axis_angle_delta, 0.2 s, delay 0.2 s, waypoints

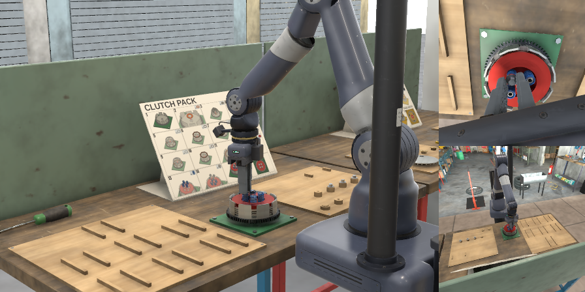R 421 90 951, 0 0 -100, 48 -88 0, 16. Base. Camera -756 1048 1422, 78 -58 -23, -60 -80 -2

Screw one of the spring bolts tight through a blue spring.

position: 0.0 0.0 0.0; rotation: 0.00 0.00 1.00 44.1
base: 0.0 0.0 0.0
